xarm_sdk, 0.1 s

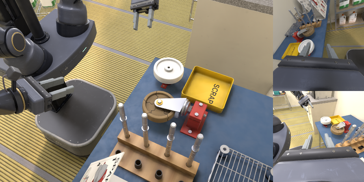R 402 -273 251, 28 87 -40, 96 -28 5, 43. L 449 150 189, 31 -84 -45, -91 -13 -40, 56. Base. Camera 803 -538 778, -30 52 -80, 89 46 -3
right.set_servo_cartesian([402.3, -272.6, 250.7, 172.2, -66.3, 80.6])
right.set_gripper_position(330)
left.set_servo_cartesian([448.5, 150.0, 189.4, -138.3, -53.2, -117.6])
left.set_gripper_position(431)
base.move(0.0, 0.0, 0.0)

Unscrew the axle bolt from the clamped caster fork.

right.set_servo_cartesian([423.5, -255.2, 252.2, 175.3, -59.3, 77.8])
right.set_gripper_position(265)
left.set_servo_cartesian([440.9, 118.3, 177.6, -142.2, -44.1, -114.2])
base.move(0.1, 0.1, 0.0)
